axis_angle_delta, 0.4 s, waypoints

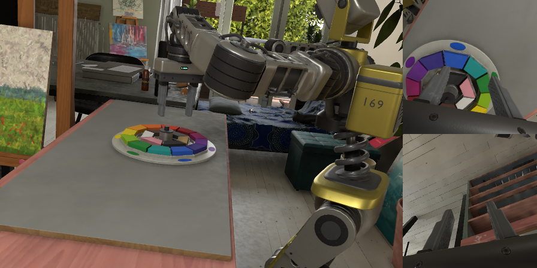R 355 -276 984, 0 0 -100, -33 94 0, 50. L 324 349 1044, 0 0 -100, 52 86 0, 60. Base. Camera -202 1098 1266, 49 -82 -29, -83 -54 12

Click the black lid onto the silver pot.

done
